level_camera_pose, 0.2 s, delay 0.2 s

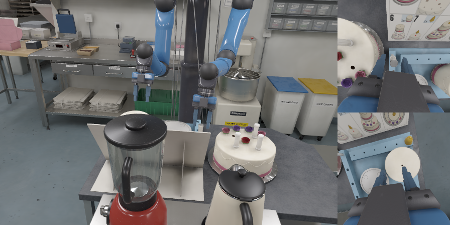R -114 485 1117, -5 93 -36, -99 0 15, 46. L 154 522 950, -9 94 -33, -96 -1 26, 46. Base. Camera 696, 1 44 90, 100 -3 0
R471621529495593464401500515046 L539631488491594467404499526046 B500500500

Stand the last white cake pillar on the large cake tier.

L539635488491594467404500526046
